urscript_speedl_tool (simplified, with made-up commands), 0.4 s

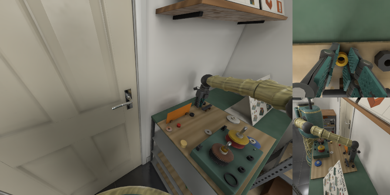R 458 529 679, 0 100 0, 98 0 21, 18. Camera 561, 0 56 83, 100 0 0

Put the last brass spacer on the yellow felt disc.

speedl(in_tool([-0.002, -0.002, -0.033, 0.00, 0.00, 0.00]), a=5)
rq_move(255)
